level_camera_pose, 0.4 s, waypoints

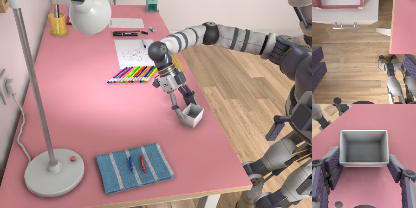R 157 622 771, 51 79 -34, -55 0 -83, 74. L 287 405 351, -17 98 -3, -19 0 98, 120. Camera 1413, 5 62 79, 100 -8 0
R539656443551579466445500417074 L572601338483598497481500598120

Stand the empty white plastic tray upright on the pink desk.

R539656443551579466445500417096
